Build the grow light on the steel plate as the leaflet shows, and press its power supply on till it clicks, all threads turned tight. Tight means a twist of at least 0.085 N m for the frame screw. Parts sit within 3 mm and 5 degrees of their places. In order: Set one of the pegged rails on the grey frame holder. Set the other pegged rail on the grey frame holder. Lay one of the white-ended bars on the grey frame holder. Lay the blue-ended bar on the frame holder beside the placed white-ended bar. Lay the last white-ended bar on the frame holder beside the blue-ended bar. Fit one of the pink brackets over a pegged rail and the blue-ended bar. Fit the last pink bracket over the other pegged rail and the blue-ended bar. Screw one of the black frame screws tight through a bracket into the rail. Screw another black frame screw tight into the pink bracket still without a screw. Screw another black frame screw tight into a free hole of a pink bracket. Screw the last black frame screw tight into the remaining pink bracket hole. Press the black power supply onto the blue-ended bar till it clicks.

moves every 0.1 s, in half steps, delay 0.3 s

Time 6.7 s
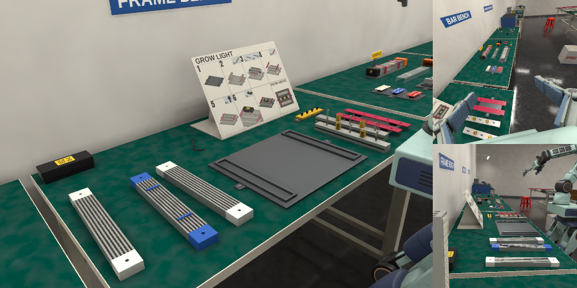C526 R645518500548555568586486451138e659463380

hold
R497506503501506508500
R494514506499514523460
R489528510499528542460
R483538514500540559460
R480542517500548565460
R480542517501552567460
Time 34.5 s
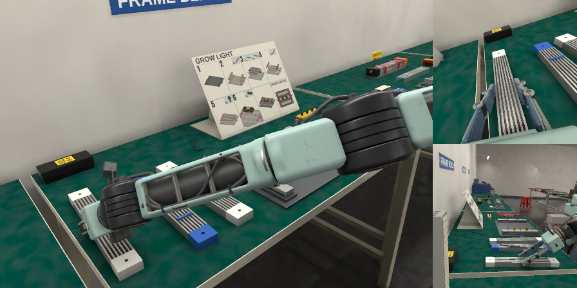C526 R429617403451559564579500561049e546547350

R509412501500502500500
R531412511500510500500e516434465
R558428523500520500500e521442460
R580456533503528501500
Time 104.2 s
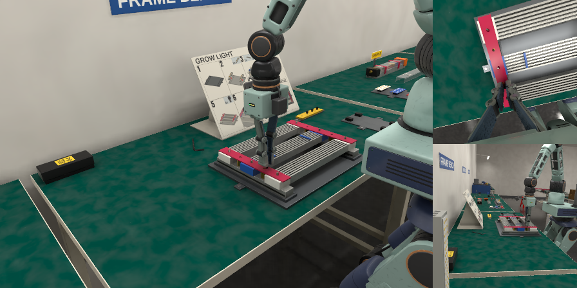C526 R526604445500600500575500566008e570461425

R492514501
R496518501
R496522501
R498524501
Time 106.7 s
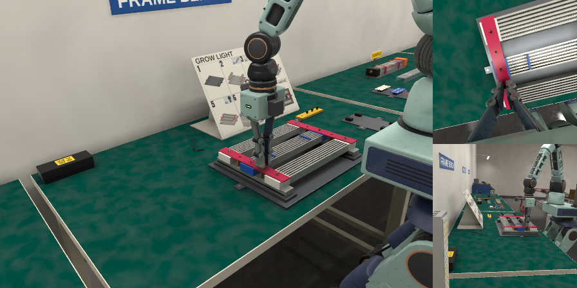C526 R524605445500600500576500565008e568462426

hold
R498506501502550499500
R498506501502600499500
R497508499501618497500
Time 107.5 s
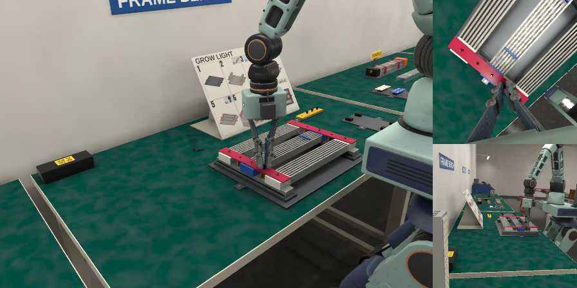C526 R525605446500600500599500490008e566463420

R494508500501620497500
R492508501501622497500e480520458
R492508501502620499500e481522454
R492508501502620499500e479522456
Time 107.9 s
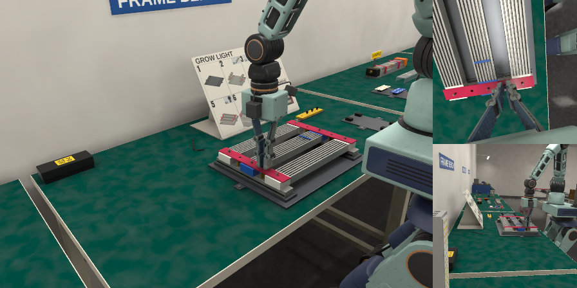C526 R525605445501600500555499416008e564465412

R490508501502620499500e479524456
R490510503502620499500e479528456
R491510505502620499500e479530456
R491510505504622499500e479532456
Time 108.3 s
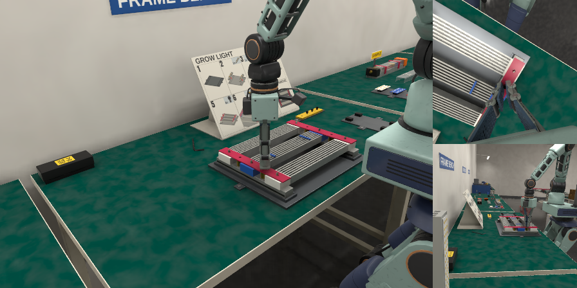C526 R525605445501600499469499405008e561469402

R491510505504620499500e481534454
R492510507504622499500e479538454
R492510509504620499500e479540456
R494510508504620499500e482542457
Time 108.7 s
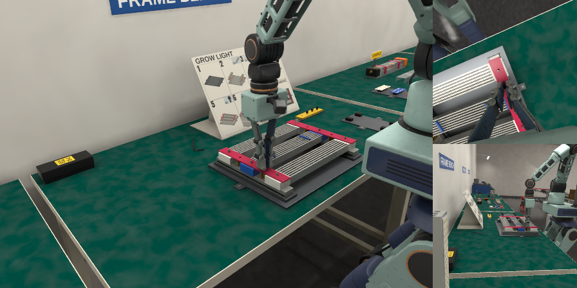C526 R525605444500600499403500476008e558474392

R494510508504620499500e483544459
R496510508504620499500e485544459
R496510508503618497500e484544463
R496510508503622497500e483546466
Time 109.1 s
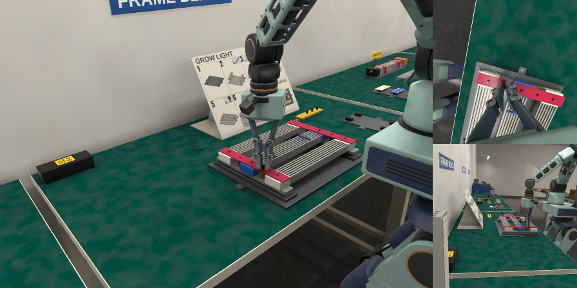C526 R524605444500600499421501561008e555482383

R498510507503622497500e485546467
R498510507503622497500e486546469
R499510504501620497500e487544473
R499510504501620497500e488544475
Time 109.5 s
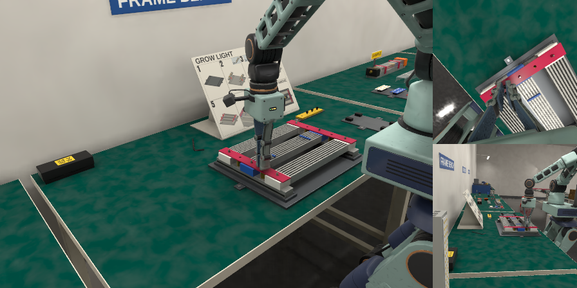C526 R524605445500600499487501599008e553490376

R499510503503610497500e491540478
R499510503503570497500e493526485
R496510501502526499500e494514496
hold
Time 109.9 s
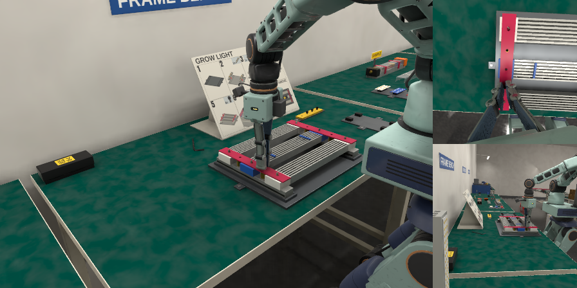C526 R524605445500600500568500574008e551498371

hold
R496510501500500500510
hold
hold
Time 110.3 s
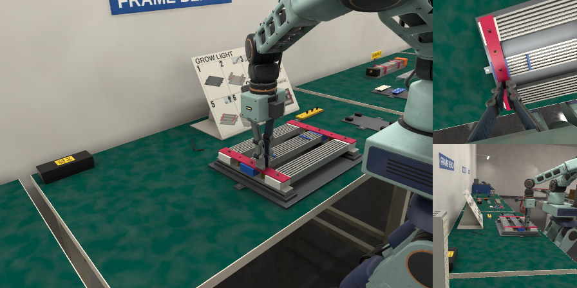C526 R524605445500600500576500566008e551499370

hold
R498510501501492502500
R500506500501450502500
R504498499501406502500e510472511
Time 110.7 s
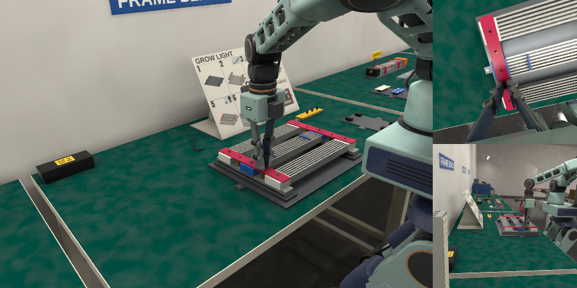C526 R524605445501600500576500566017e551499370

R502498499499386503500
R500500500499382503500e509462522
R497500499499380503500
R499500498501382502500
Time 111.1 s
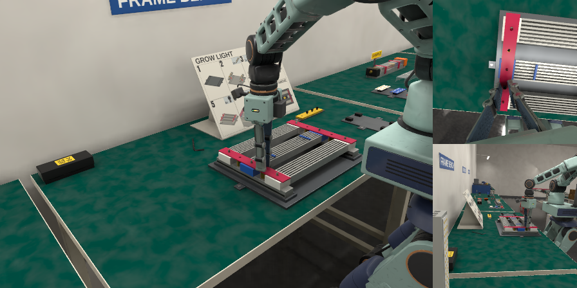C526 R524606445500600500527500596018e552494373

R500500500501382502500e511464528
R502498499499380503500
R500500500499380503500e510464537
R500500500501382502500
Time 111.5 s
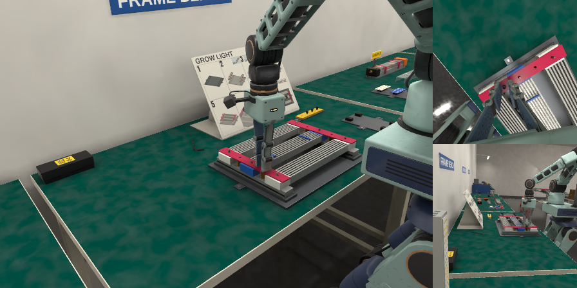C526 R524606445500600500433500574018e554485380

R499500498500380500500
R499498498498382501500e511468541
R500500500499382503500
R502500499499382503500
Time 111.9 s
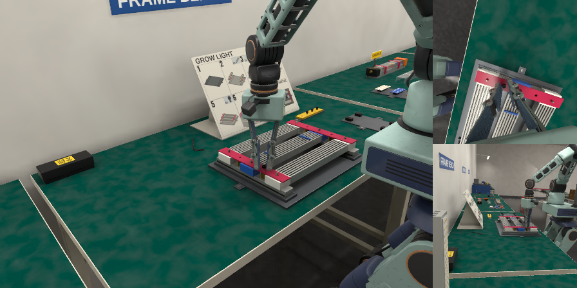C526 R524606445500600500400500504018e557477388

R503500501501380502500e514474542
R501500502501380502500
R500500500500382500500
R498498501498382501500e511482541
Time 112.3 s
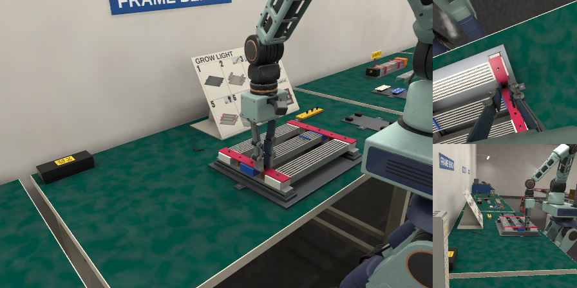C526 R524606445500600500443500418018e560471398

R500498500498382501500
R502500499498382501500
R500500500499382503500
R500500500499382503500e513488534
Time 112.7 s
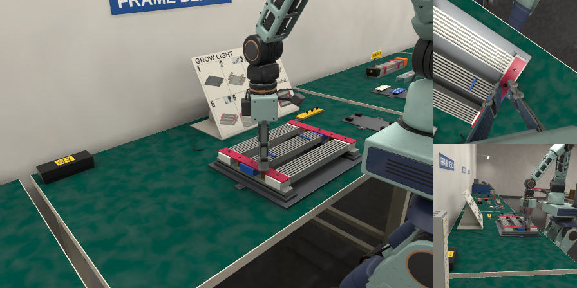C526 R524606445501600500529500404018e562467407

R502500499501382502500
R500500500501382502500
R501500502498380501500
R501500502498382501500e509494533
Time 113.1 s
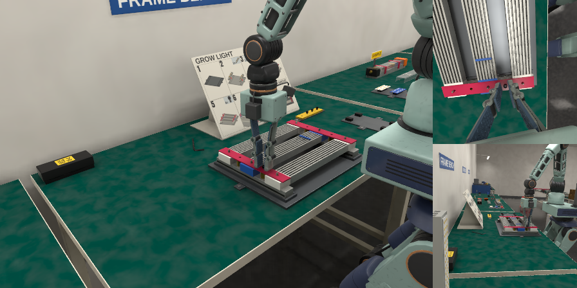C526 R524606445500600501593500463018e565464416

R500502500499382503500
R499504498498390501500
R500502500500432500500
R500500500500476500482
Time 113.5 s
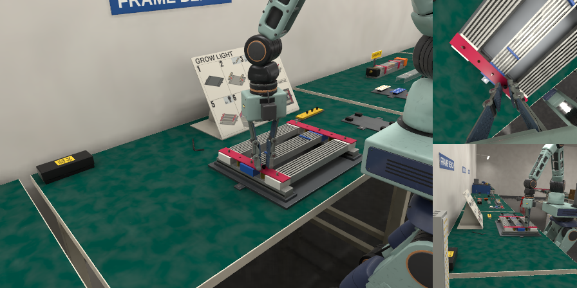C526 R524606445500600500592500540018e567462424

hold
hold
hold
hold
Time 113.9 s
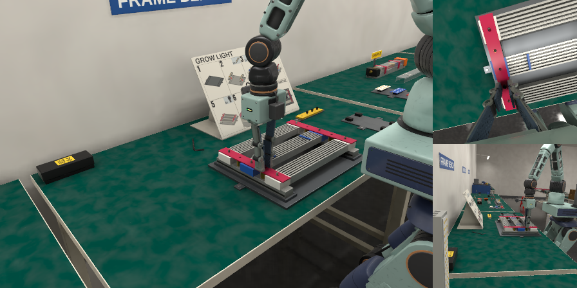C526 R524606445500600500575500566010e568462426

hold
R501500502500510500500
R500500500500550500500
R500500500502594499500e490504468
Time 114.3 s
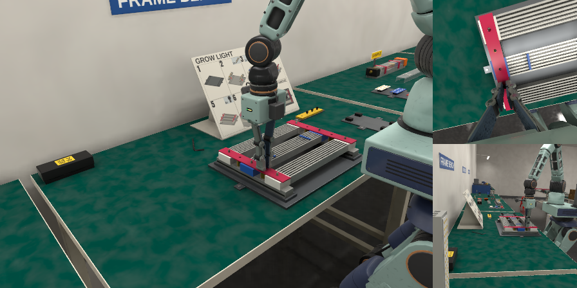C526 R524606445500600500575500566008e568462426

R500500500502616499500
R498502501501618497500
R498502501501618497500e487510460
R498502501501618497500
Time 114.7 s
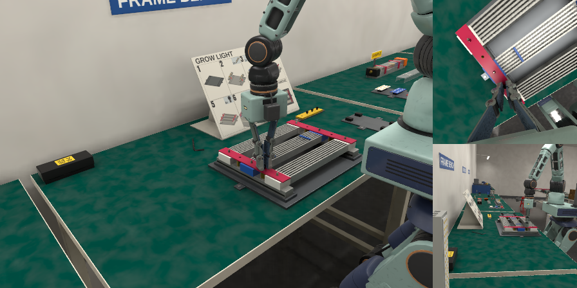C526 R524606445500600500599500512008e566463421

R498502501502618499500e486512458
R498502501501618497500
R497502499501618497500
R498502501501620497500e485518454
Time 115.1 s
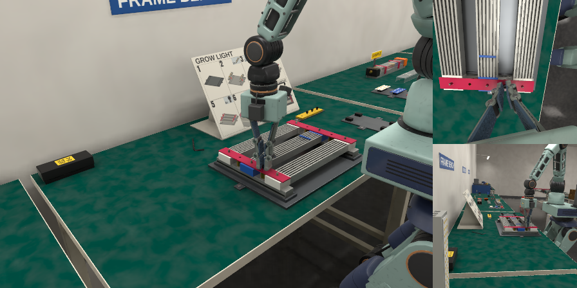C526 R525606445500600500563500423008e564465413

R498502501501618497500
R496502501501618497500
R496502501501618497500e485524452
R496502501502618499500
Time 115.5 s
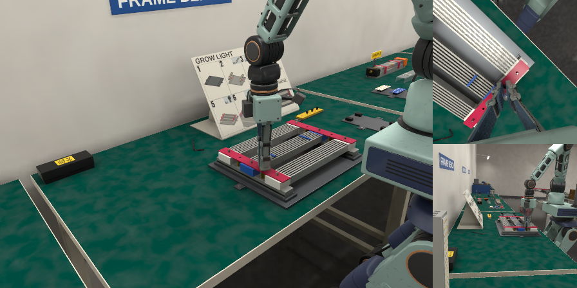C526 R525606445500600499490499401008e561468404

R496502501502618499500e485528452
R496502501501618497500
R496502501501618497500e485536452
R497502503501618497500
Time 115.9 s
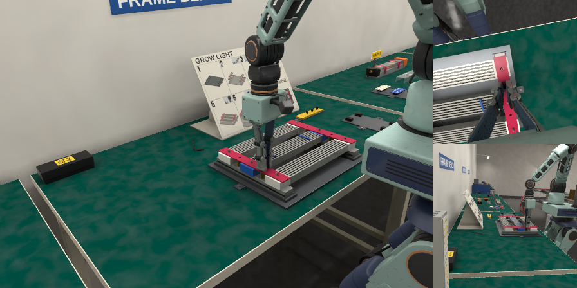C526 R525606445500600499416499446008e559473395

R497502503501618497500e486538456
R497502503501620497500
R497502503503618497500e486538458
R497502503501620497500
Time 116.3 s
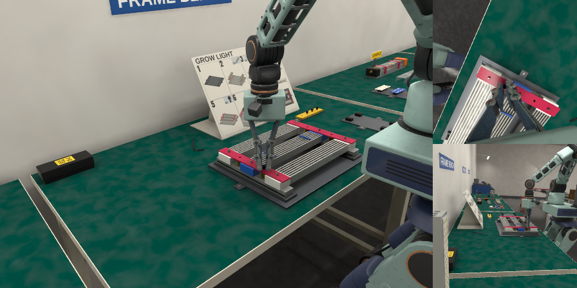C526 R525606445500600499409500542008e556481385

R499502503501620497500e488542464
R499502503501618497500
R499502503501616497500e490540470
R499502503501620497500
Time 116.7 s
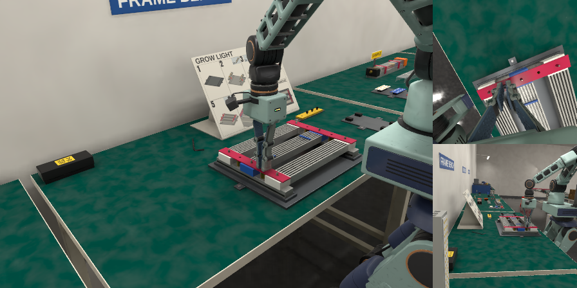C526 R525606445499600499467501594008e553489377

R499502503501618497500e492540475
R499502503501612497500
R497502503501570497500
hold
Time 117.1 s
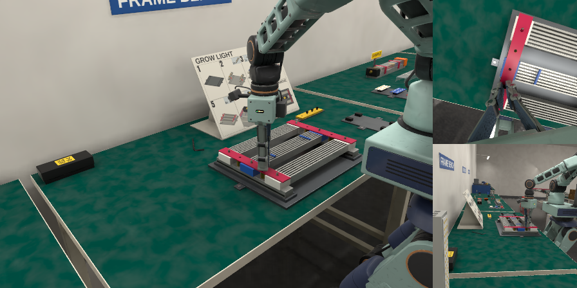C526 R525606445499600500552500585008e552497371

hold
hold
R499502503500500500510
hold
